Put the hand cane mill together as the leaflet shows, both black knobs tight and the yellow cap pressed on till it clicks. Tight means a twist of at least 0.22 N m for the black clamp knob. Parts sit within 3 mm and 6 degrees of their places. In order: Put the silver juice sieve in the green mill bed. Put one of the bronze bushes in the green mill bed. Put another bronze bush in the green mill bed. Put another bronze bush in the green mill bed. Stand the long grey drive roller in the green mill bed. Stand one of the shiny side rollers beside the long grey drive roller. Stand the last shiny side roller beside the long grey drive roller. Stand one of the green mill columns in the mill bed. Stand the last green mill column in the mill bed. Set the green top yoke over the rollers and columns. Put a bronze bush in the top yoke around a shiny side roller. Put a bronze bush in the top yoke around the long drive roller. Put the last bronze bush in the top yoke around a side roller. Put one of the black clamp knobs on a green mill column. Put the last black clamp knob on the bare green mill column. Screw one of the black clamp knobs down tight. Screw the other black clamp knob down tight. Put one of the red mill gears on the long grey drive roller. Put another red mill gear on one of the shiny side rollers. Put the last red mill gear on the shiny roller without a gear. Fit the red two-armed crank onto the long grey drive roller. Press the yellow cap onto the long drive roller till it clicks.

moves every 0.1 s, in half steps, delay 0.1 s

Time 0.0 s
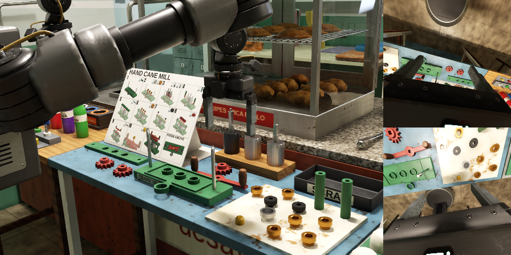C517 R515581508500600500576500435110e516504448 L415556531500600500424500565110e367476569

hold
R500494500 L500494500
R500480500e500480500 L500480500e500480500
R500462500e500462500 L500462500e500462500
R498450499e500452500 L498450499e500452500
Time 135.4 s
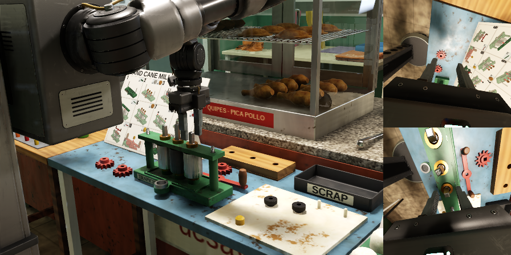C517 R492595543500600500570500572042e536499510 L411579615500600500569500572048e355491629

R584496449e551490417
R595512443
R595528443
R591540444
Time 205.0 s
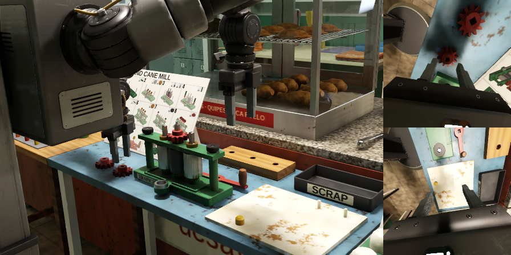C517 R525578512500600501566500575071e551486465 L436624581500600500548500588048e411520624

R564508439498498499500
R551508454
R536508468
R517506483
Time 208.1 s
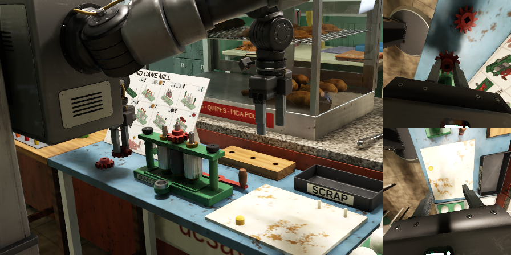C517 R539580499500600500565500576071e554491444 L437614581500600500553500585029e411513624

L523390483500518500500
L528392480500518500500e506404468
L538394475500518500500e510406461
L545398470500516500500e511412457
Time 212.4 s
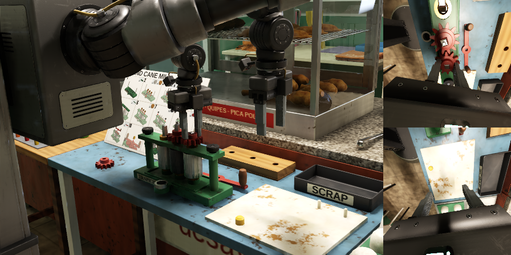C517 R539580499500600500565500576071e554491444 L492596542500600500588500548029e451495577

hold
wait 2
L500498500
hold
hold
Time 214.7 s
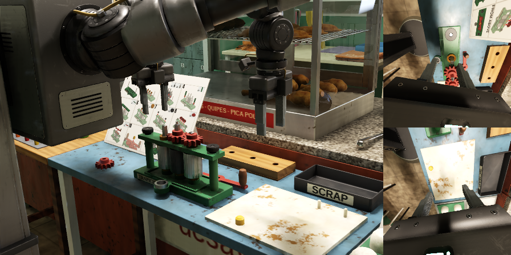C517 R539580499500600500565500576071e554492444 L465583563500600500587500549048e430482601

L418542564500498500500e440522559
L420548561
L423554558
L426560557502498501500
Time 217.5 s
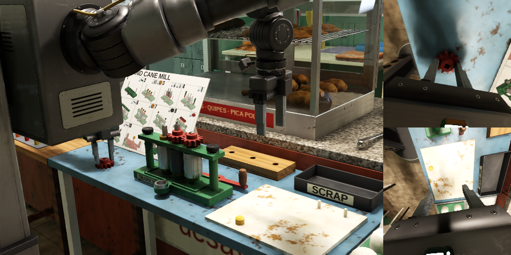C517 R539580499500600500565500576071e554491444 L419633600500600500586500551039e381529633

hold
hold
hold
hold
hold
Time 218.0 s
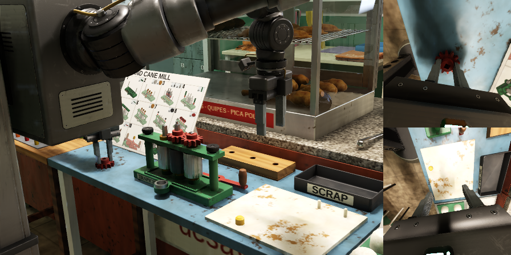C517 R539580499500600500565500576071e554491444 L419633600500600500586500551029e381529633

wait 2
L500490500
L501478498
L508462494500498500500
L517448486500496500500
L530428478502490501500
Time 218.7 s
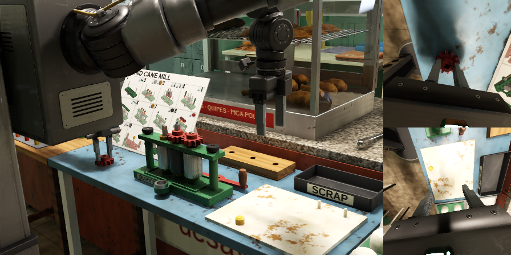C517 R539580500500600500565500576071e554491444 L419629599500600499585500552029e381526633

L541414472500484500500
L549406466500480500500
L554404462500480500500e561420479
L559408456500480500500e572418470
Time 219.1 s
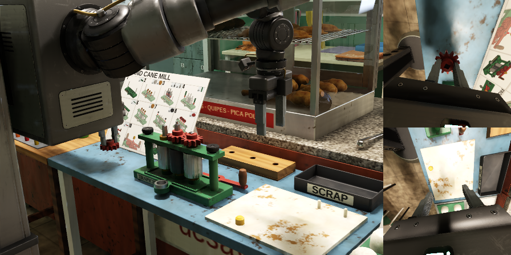C517 R539580500500600500565500576071e554491444 L427613594500600500580500560029e389515632

L565410453500478500500
L569418451500478500500
L574424448500480500500
L578434444498480499500
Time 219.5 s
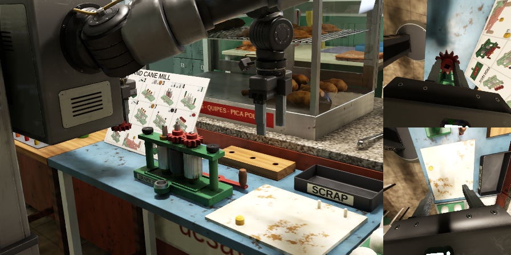C517 R539580499500600500565500576071e554491444 L439596585500600500570500571029e403499625

L584442440498480499500
L586456437500480500500e577466440
L588470436500480500500e579478437
L582488439500482500500e574494440
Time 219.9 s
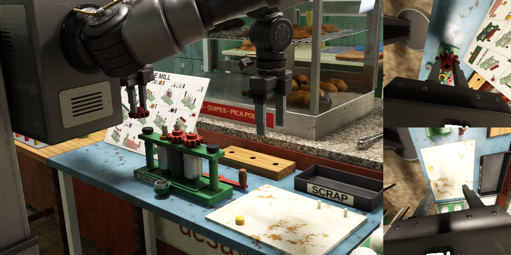C517 R539580500501600500565500576071e554491444 L456584573500600500559500581029e418491615

L570504450498486499500e563508449
L553514464498492499500e547512461
L533514478
L515510489
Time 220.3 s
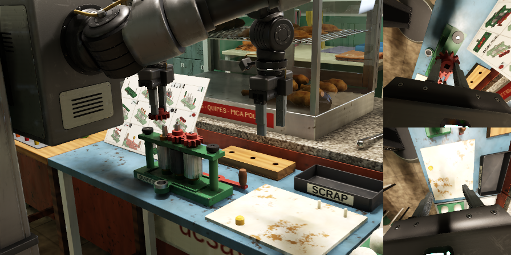C517 R539580499500600500565500576071e554491444 L471584563500600499551501586029e431491604

L504502495501500498500
hold
hold
hold
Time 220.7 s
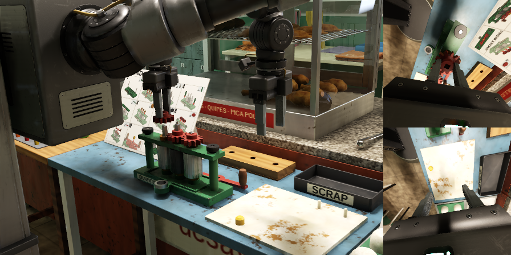C517 R539580500500600500565500576071e554491444 L473585561500600500551500586029e433492602

L500508500
L500516500
L500524500
L500526500
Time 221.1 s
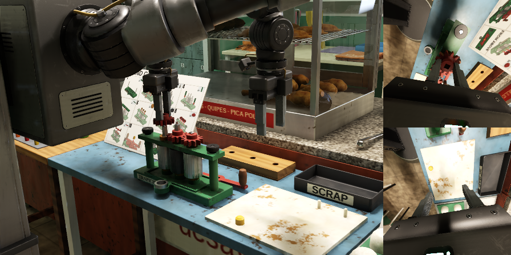C517 R539580499500600500565500576071e554492444 L473587561500600500551500586029e434493602

L500524500
L500518500
L500514500
L498514499
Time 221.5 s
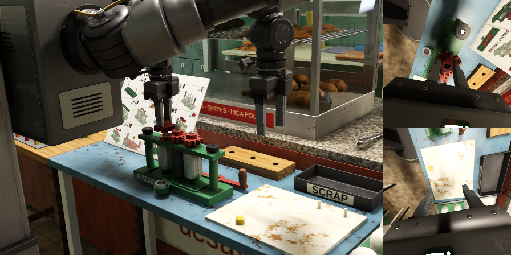C517 R539580499500600500565500576071e554492444 L473592561500600500551500586029e435497602

L498516499
L500518500
L500522500
L500524500
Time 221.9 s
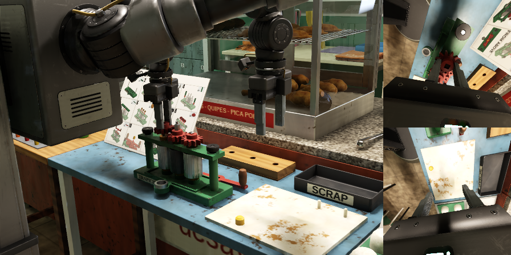C517 R538579499501600500565500576071e554491444 L473593561501600500551500586029e436499603

hold
hold
L500512500
L499498502
L499488502
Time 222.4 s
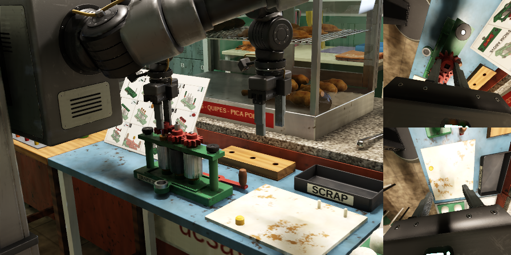C517 R538580499501600500565500576071e554492444 L473594561501600499551500586029e435499603

L499480502
hold
L498490499
hold
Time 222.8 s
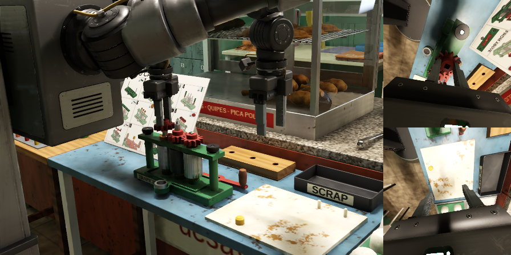C517 R539580499500600500565500576071e554492444 L473591561501600500551500586029e435497603

hold
hold
L500504500502502504500
L498508499505504507500
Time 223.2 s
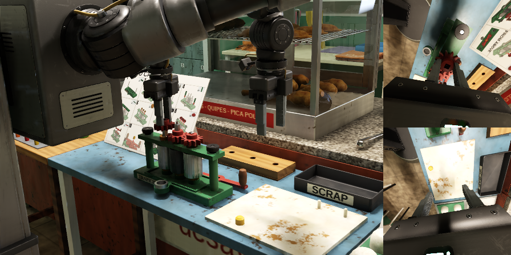C517 R539580500500600500565500576071e554491444 L473591561500600500551500586029e435497603

L498512499505504507500
L500512500
L500516500
L500516500
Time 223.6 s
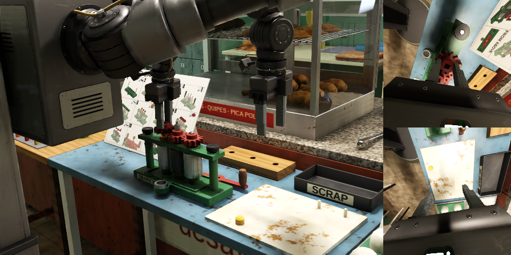C517 R539580499500600500565500576071e554491444 L473594561496600502552500585029e438498600

L497514500
L500508500
L500504500
hold
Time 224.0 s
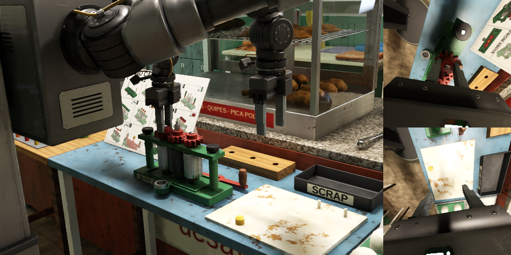C517 R539580499500600500565500576071e554491444 L473596561496600502552500585029e438501600

hold
R493492518500500500508 L500502500500500500514
R484486537 L500500500500500500511
R473488559 L499484502
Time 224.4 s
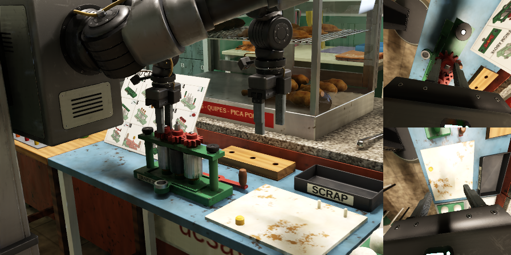C517 R538579501500600500565500576079e554491445 L473596561496600503552500585031e438501600

R464494578 L495464506498500499532e486468504
R458502591 L476458521498502499500e467460522
R454508598 L450462539498506499500
R453518600 L430464556498510499500
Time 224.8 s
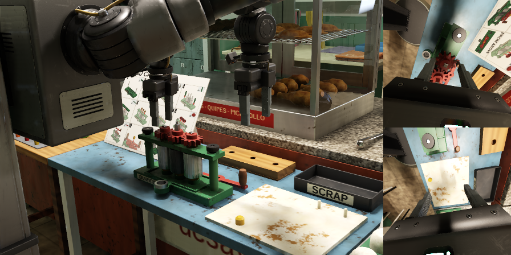C517 R531578517500600500565500576079e552488462 L470590564497600502553500585062e435496601

R453524600e476506607 L421462566498512499500
R457532598e470514607 L415462570498514499500
R458540594e469526603 L413464570498514499500
R459550586e468536594 L413470570498514499500
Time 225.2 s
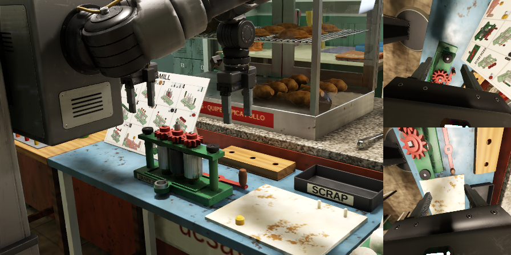C517 R522584537500600499565500576079e547489484 L454583577499600501561500580070e418489614

R462560583e466544590 L414474571498514499500
R468570573e468552579 L419486565497514500500
R473580561e471558567 L427494559497512500500
R482584545 L444504546
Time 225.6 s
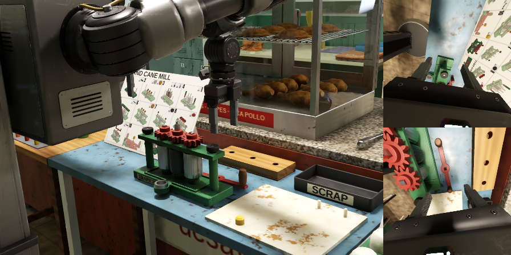C517 R514596553500600499565500576079e540498503 L437578591500600500568500573070e395486624

R489580528 L461506532
R497566513 L481506515502502501500
R500550503 L493502505
R502526501 L500500500
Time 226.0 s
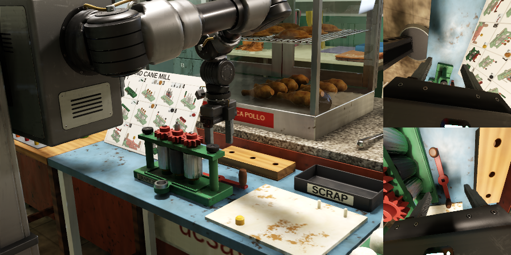C517 R512611559500600499565500576079e536510512 L430580597500600500570500571070e383489628

hold
hold
R498500499
hold
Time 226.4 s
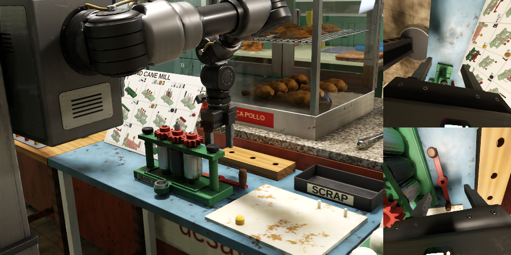C517 R512613559500600500565500576079e536513512 L430580597500600500570500571070e383489628

hold
hold
R501500498 L501500498
L501500498
hold
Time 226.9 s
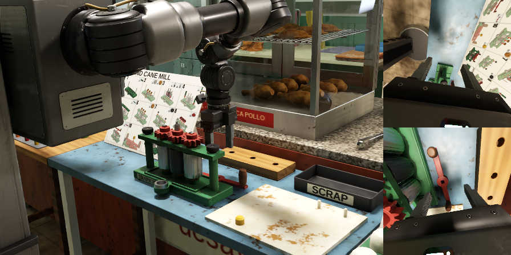C517 R512614559500600500565500576079e536513512 L430580597500600500570500571070e383489628

hold
R498514499500500500495
R498528499
R498544499
R500550500
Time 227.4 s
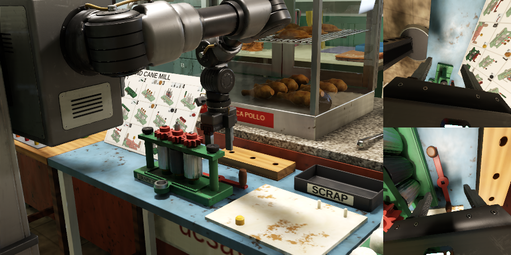C517 R512616558500600500565500576074e536515513 L430580596500600500570500571070e383489628

R500554500
R500552500e492532509
R500546500
R500536500
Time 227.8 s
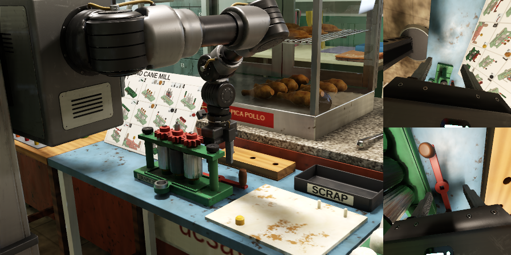C517 R512627558500600500565500576074e535522514 L431580596500600500570500571070e383489628

R500528500
R500520500
R502510501
R505506504
